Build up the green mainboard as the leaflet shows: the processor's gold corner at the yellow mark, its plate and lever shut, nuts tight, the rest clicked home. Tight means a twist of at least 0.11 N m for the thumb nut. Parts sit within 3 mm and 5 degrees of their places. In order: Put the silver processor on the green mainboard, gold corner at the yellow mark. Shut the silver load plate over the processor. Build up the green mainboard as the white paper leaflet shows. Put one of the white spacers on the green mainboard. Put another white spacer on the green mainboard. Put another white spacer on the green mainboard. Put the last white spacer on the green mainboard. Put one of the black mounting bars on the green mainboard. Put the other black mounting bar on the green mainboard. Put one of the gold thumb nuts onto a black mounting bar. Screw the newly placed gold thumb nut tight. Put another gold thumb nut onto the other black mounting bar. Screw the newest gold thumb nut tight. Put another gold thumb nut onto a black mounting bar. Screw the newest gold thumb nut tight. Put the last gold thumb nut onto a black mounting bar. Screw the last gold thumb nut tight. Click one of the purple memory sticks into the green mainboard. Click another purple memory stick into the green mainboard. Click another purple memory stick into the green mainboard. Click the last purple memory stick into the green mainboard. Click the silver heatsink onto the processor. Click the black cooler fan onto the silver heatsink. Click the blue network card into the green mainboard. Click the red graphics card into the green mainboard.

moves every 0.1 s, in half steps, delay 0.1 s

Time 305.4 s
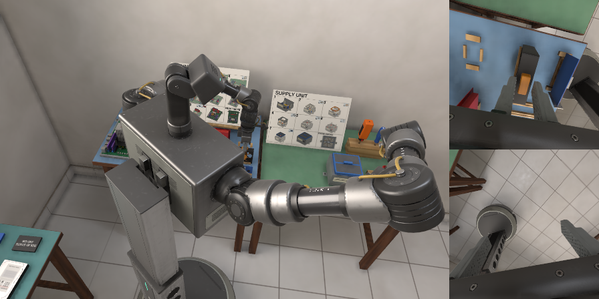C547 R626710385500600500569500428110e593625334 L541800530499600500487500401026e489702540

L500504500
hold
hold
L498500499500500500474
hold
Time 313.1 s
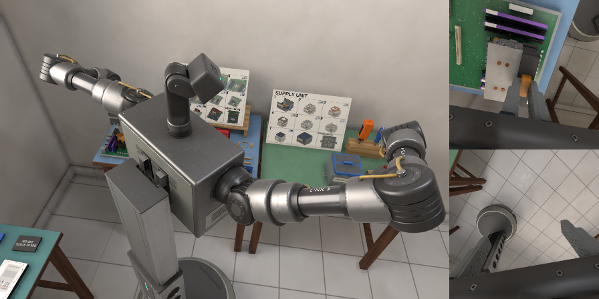C547 R626710385500600500569500428110e593625334 L389787541500600500487500401013e353680508

L500498500500500500509
hold
hold
L500496500
L500484500
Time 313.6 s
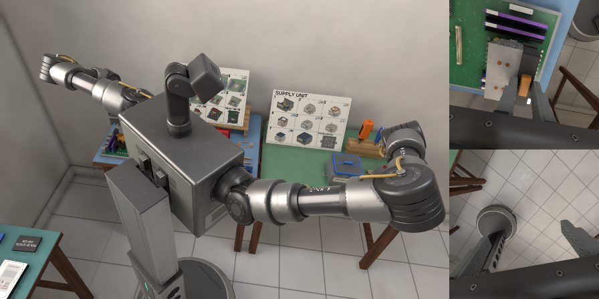C547 R626710385500600500569500428110e593625334 L389786541500600500487500401022e353679508

L503472499500498500500
L521468495500488500500e499498497
L546472491498474499500e507506513
L580484486500454500500e522516539
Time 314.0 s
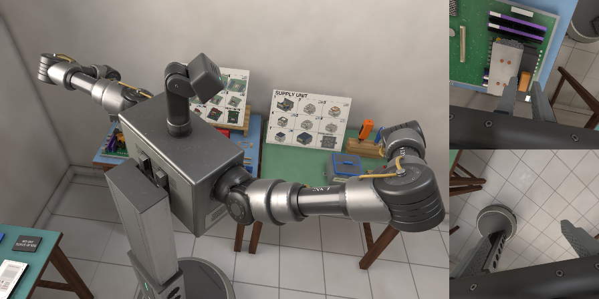C547 R626710385500600500569500428110e593625334 L390781541500600500491500400022e353678507

L605496481500438500494
L618506479500430500500
L622514479500426500500
L626518477500424500500
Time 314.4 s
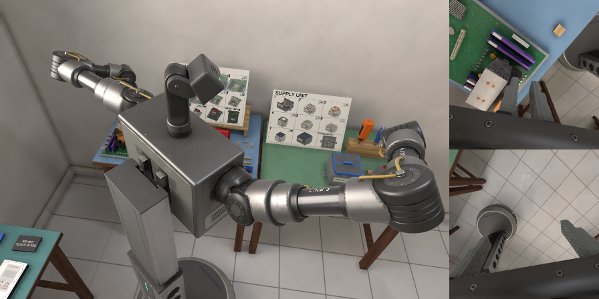C547 R626710385500600500569500428110e593625334 L411780537500600500533500406016e361682520

L623518477500424500500
L623518477501424498500
L622520475501424498500e639530584
L624518471501424498500
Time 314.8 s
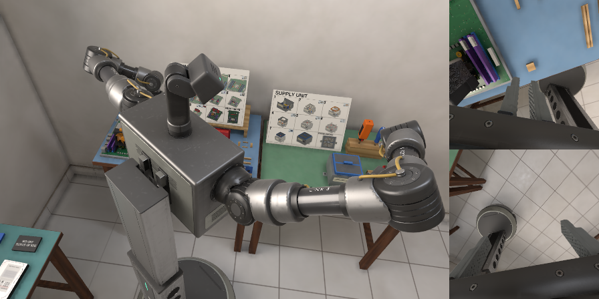C547 R626710385500600500569500428110e593625334 L438784533500600501579501438016e384690542

L624514471500424500500
L622514468500424500500e659524542
L623514466501424498500e664508529
L622514468501424498500e656504513
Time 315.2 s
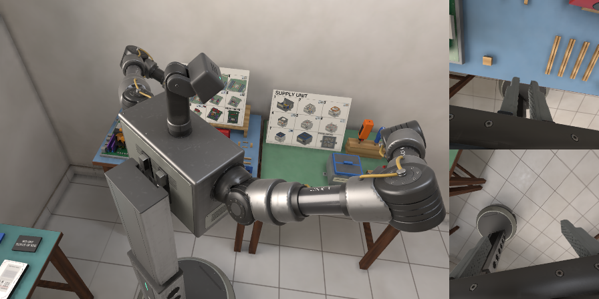C547 R626710385500600500569500428110e593625334 L466787526500600501600500491016e419696556

L622516468501424498500e655498499
L623516469501424498500e646502485
L620516471501426498500e630510474
L621518469501426498500
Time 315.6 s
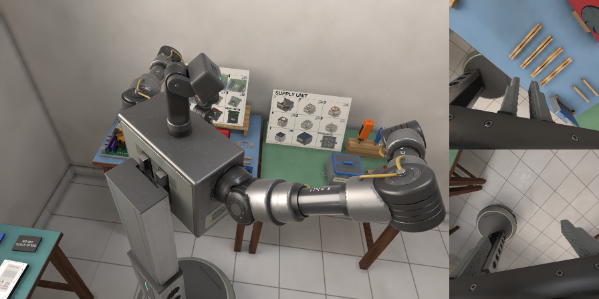C547 R626710385500600500569500428110e593625334 L493791519500600502589499546016e453696556

L623518470499426497500
L618518470499426497500
L613518472501430498500
L596520477501442498500
